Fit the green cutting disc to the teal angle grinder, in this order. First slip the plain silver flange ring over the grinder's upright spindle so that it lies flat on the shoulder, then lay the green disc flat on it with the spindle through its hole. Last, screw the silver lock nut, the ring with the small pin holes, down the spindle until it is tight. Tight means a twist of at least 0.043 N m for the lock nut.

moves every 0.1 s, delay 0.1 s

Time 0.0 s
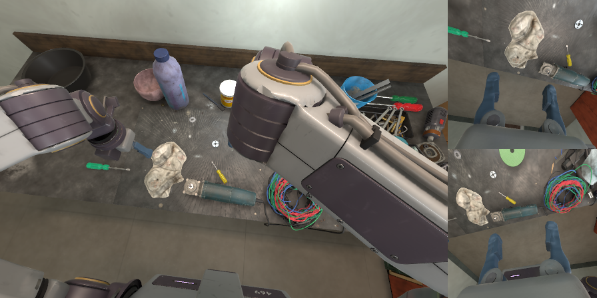C569 R517586284500600500599500490072e549531234 L442607287500600500599500490072e410539241

hold
B499502496
B498508487
B496517474
B494527461
B492535449
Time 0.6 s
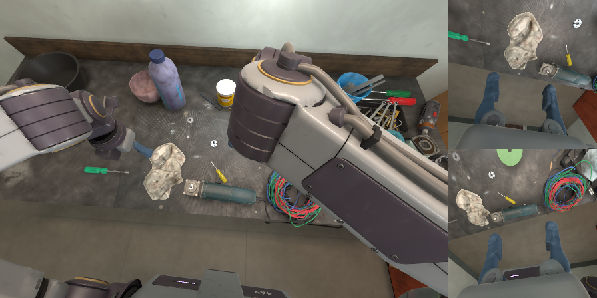C569 R514586284500600500599500485072e543531232 L439607290500600500599500486072e405539246

B492541440
B491546432
B490550425
B490553421
B490554420
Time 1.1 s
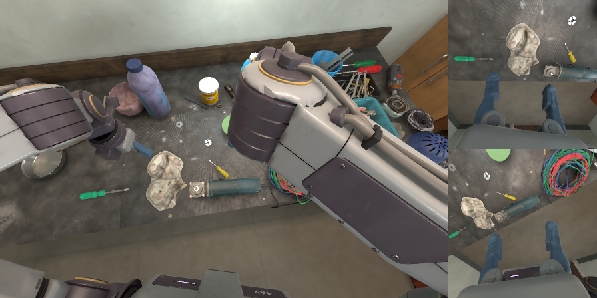C568 R515586286500600500599500486072e547530236 L440607291500600500599500486072e408539245

B490552422
B491550426
B492546432
B492541439
B493533449
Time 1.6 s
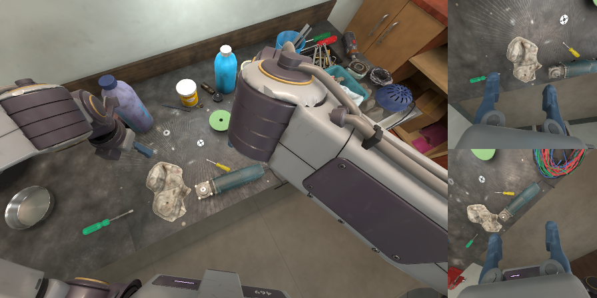C569 R514589286500600500599500487072e546533236 L439610291500600500599500488072e407542244

B494526461
B496517474
B498509487
hold
hold
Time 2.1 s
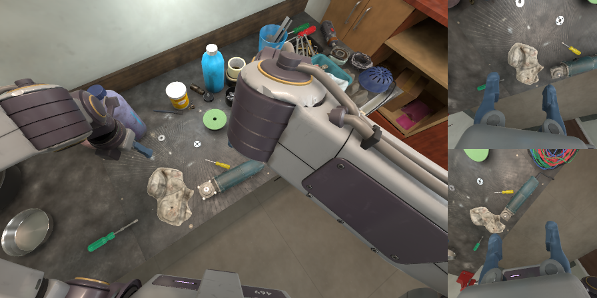C568 R514587288500600500599500490072e546532237 L439609291500600500599500490072e407541245

hold
hold
L498511509501498500464
L496523520503496500500
L493537532504494500500
L491546540506493500500
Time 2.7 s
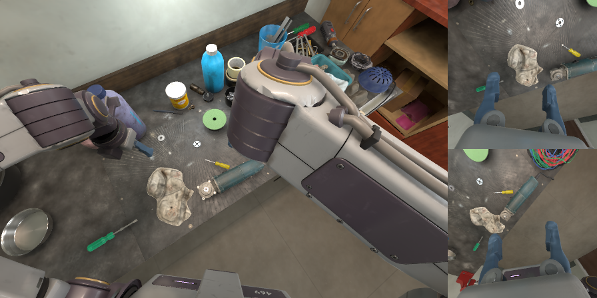C568 R514587288500600500599500490072e546532237 L438613294500600501600500492066e407543249

L490552545506492500500
L489555547507492500500
L490556548507491500500
L489557547508491501500
L490558545508491500500
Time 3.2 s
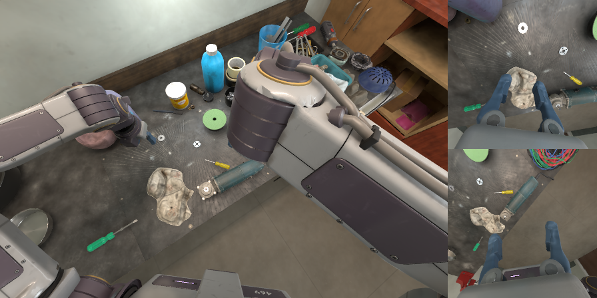C568 R514587288500600500599500490072e546532237 L434631310499600507600500502036e410551259

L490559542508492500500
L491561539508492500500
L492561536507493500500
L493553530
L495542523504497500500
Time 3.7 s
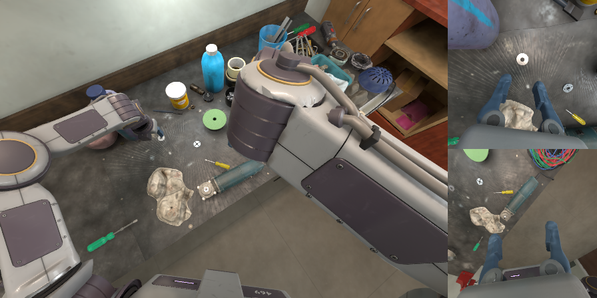C568 R514587288500600500599500490072e546532237 L431655326498599516599500514036e416567271

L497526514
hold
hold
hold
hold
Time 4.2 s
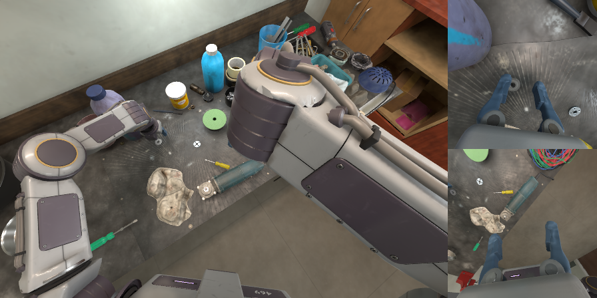C568 R514587288500600500599500490072e546532237 L429665332497598518599500516036e420576275

L499500498
L494500489
L487500479
L482500470e469491485
L482500468
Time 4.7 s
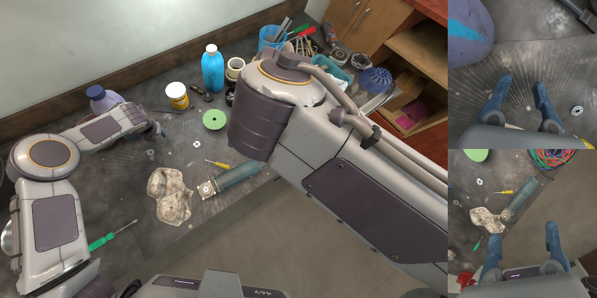C568 R514587288500600500599500490072e546532237 L428666330497598519599500516036e417575273

L487500476
hold
hold
hold
hold
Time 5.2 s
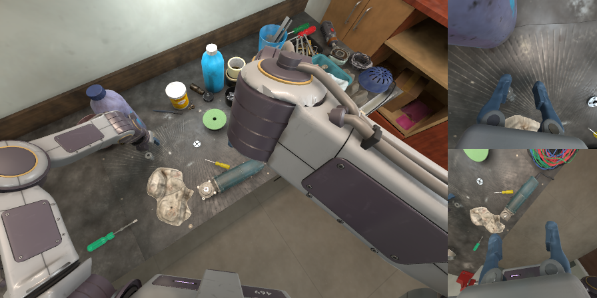C568 R514587288500600500599500490072e546532237 L423665321497598519599500516036e409572269

L490500482
L482500467
L482500466
hold
hold
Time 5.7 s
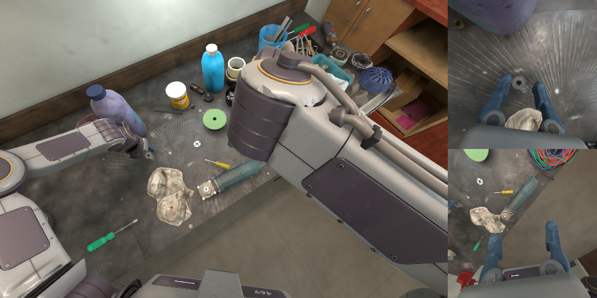C568 R514587288500600500599500490072e546532237 L419665313497598519599500516036e403571264

hold
hold
hold
L500502500
L500504500
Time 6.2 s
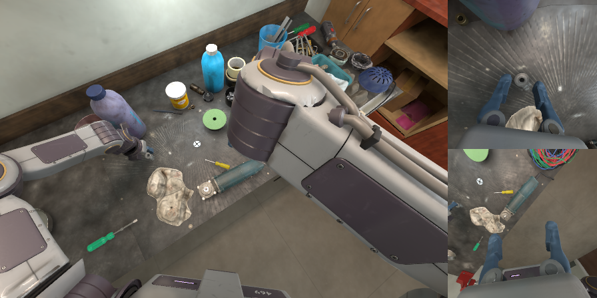C568 R514587288500600500599500490072e546532237 L418665312497598519599500516036e401570263

L500506500
L500507499
L500507500
L500508500
L500508500
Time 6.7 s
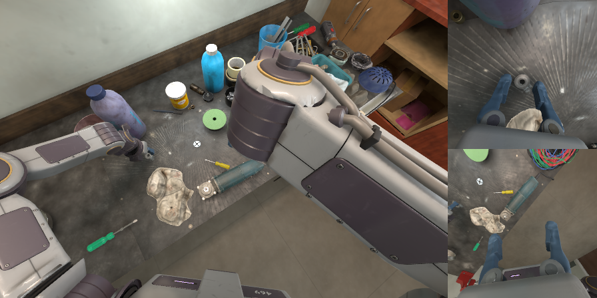C568 R514587288500600500599500490072e546532237 L418668312497598519599500516036e401571264

L500508500
L500507500
L500507500
L500507500
L500507500
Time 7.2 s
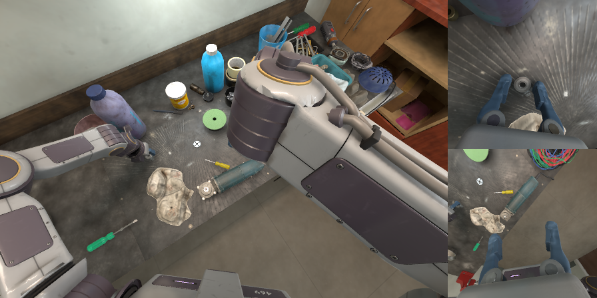C568 R514587288500600500599500490072e546532237 L418671312497598519599500516036e402574265

L500506500
L500506500
L500506499
L500500500
hold
hold
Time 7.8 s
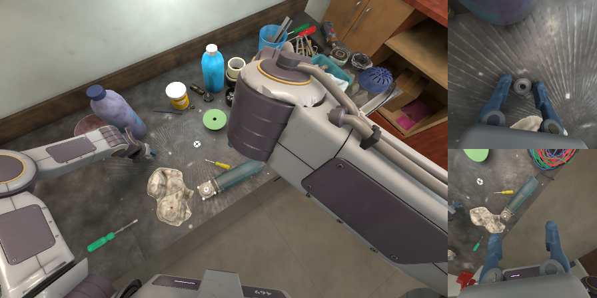C568 R514587288500600500599500490072e546532237 L418672312497598519599500516036e403574265

hold
hold
hold
L500501499
L500502498500500500490
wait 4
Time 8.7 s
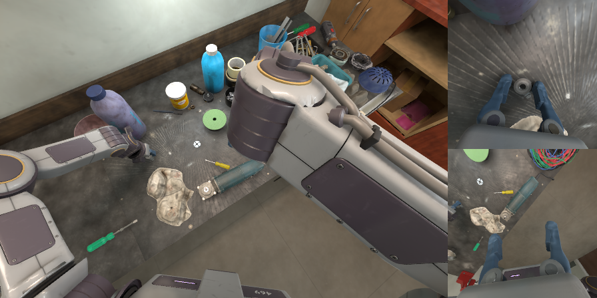C568 R514587288500600500599500490072e546532237 L418672312497598519599500516029e402574265

hold
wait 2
L502502499500500500490
L502502499500500500490
L502502499499500500490
L501502499
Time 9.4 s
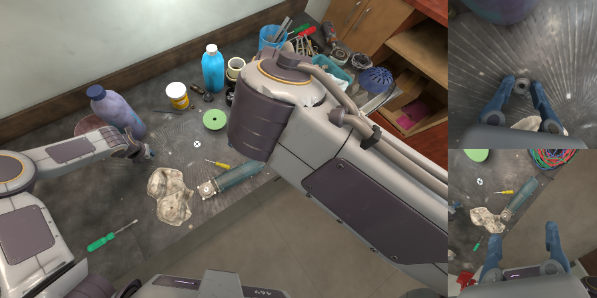C568 R514587288500600500599500490072e546532237 L418672312497598519599500516026e402574265

hold
hold
L501502499500500500504
hold
hold
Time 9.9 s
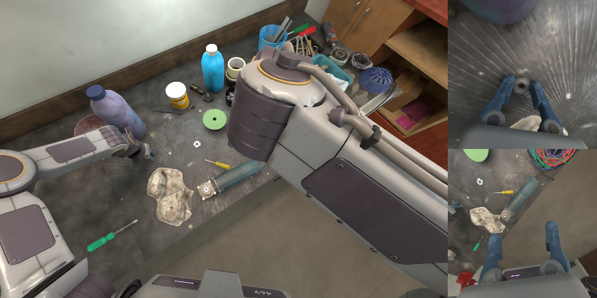C568 R514587288500600500599500490072e546532237 L418672312497598519599500516025e403574265

hold
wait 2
L505489496
L510475494
L517459490
L522449488
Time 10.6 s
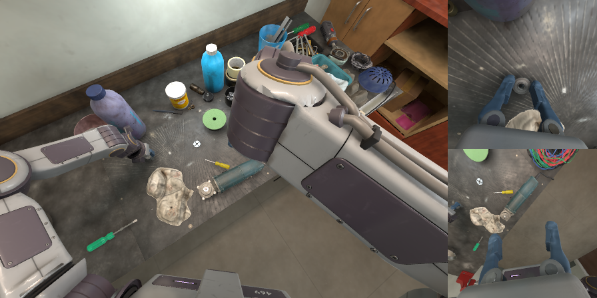C568 R514587288500600500599500490072e546532237 L420668310497598519599500516025e402572264

L531448483
L538452478
L546462474
L551471470
L555478468e524482506
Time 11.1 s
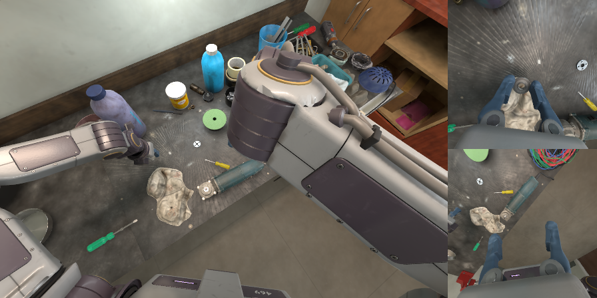C568 R514587288500600500599500490072e546532237 L434650303497598519599500516025e403560260

L557483467
L558485467
L558486466
L559489466
L559492465
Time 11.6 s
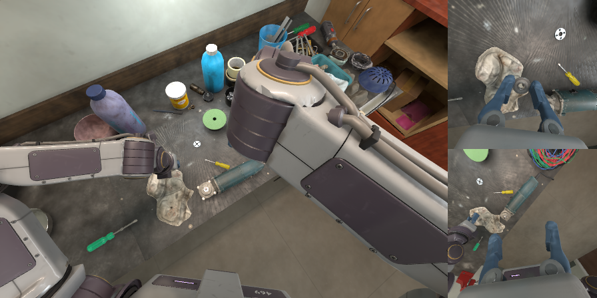C568 R514587288500600500599500490072e545532237 L456643290496598519599500517025e415553263

L559498466
L558502466
L550505471
L539506477e539504506
L524505485
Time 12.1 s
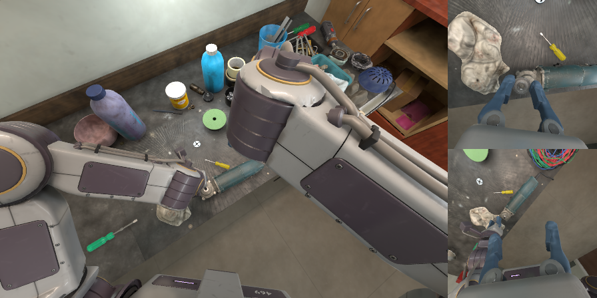C568 R514587288500600500599500490072e545532237 L478642278496598519599501517025e436549267

hold
hold
hold
hold
L500510500
L501519499
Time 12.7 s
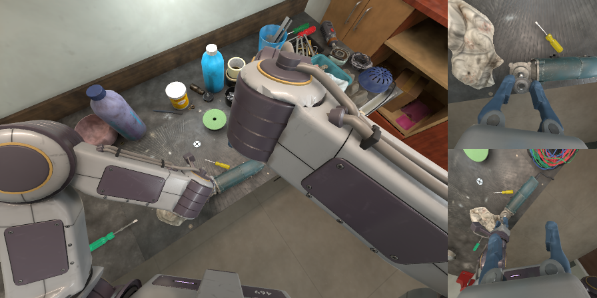C568 R514587288500600500599500490072e546532237 L482644275497598519599500516025e442550268

L501522499
L501518499
L500511500
L500507500
hold
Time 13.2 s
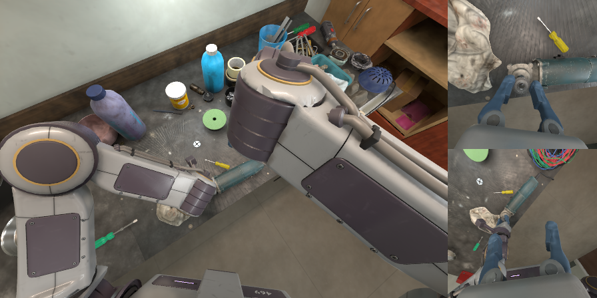C568 R514587288500600500599500490072e546532237 L483650275497598519599500516025e445554270

hold
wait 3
L499501500
L499502500
L499505500
L500506500
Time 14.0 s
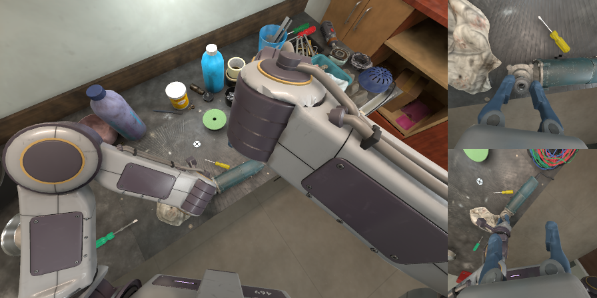C568 R514587288500600500599500490072e546532237 L483651275497598519599500516025e445555271

L500507500
L500507500
L500508500
L500508500
L500508500
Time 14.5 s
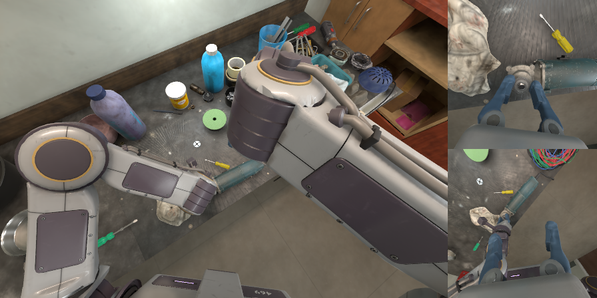C568 R514587288500600500599500490072e546532237 L483654275497598518599500516025e446557271

L500507500
L500505500
L500503500
L500500500
hold
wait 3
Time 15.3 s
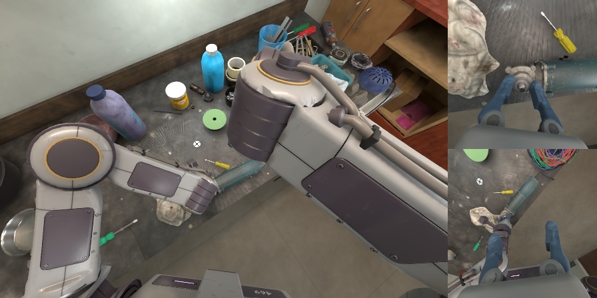C568 R514587288500600500599500490072e546532237 L483656275497598519599500516025e447559272

hold
L500500500500500500511
hold
hold
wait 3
R500502501500501501460 L500499500
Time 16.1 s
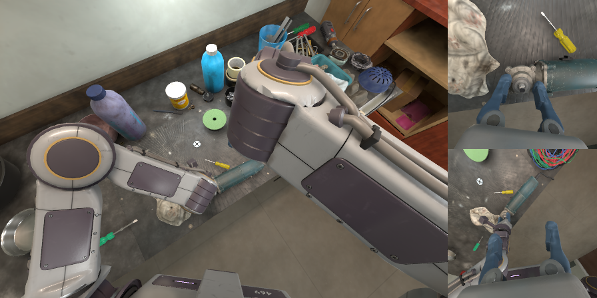C568 R514587288500600500599500490072e546532237 L483656275497598519599500516036e447559272

R499508505502503504460 L500494500
R498515510504505508460 L500486500
R497523516507509512500 L500476501
R497529520509511516460 L497467501
R496532522510513518466 L489459504
